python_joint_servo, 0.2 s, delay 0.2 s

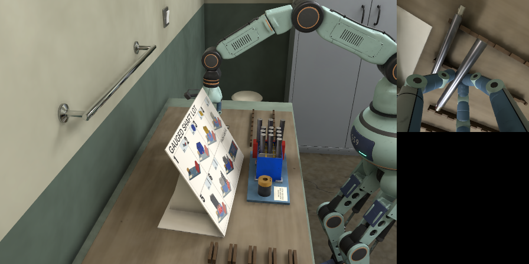R joints 16 50 66 6 54 93, 618 -168 94, 8 3 -100, -38 -92 -6, 7, tips 0 -22 146, 5 4 145, -5 4 145. Torso joints 280. Base. Camera 873 1107 750, -15 -87 -47, -98 18 -3
arm.servo_j([0.280, 0.865, 1.144, 0.113, 0.939, 1.629])
arm.gripper.move(0.007)
arm.move_thumb(0.000, -0.022, 0.146)
arm.move_index(0.005, 0.004, 0.145)
arm.move_middle(-0.005, 0.004, 0.145)
torso.move(0.280)
base.move(0.000, 0.000, 0.000)

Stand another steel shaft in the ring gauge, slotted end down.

arm.servo_j([0.253, 0.535, 1.784, 0.331, 0.359, 1.584])
arm.gripper.move(0.017)
arm.move_thumb(0.000, 0.003, 0.133)
arm.move_index(-0.020, -0.012, 0.123)
arm.move_middle(0.020, -0.012, 0.123)
